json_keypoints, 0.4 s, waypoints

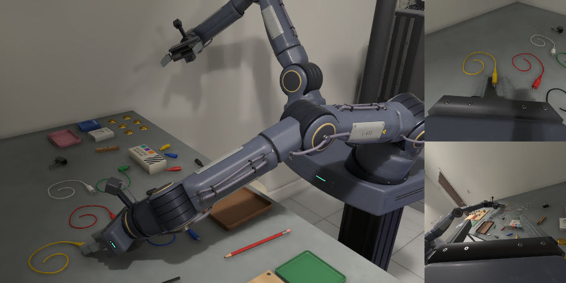R 399 -427 259, 62 78 -7, 70 -59 -41, 110. L 820 82 21, 57 -58 -57, -71 -70 -1, 31. Camera 907 757 553, -43 -80 -42, -88 47 2
{"right": {"points": [324.4, -520.9, 267.5, 353.7, -388.8, 285.6, 444.2, -465.6, 232.5]}, "left": {"points": [751.0, 151.8, 90.3, 801.8, 64.1, 21.1, 838.1, 99.7, 21.4]}}

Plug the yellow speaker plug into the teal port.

{"right": {"points": [324.2, -520.9, 267.4, 353.5, -388.9, 285.5, 444.0, -465.7, 232.5]}, "left": {"points": [753.0, 150.0, 86.8, 815.0, 73.1, 17.8, 829.3, 87.1, 17.9]}}
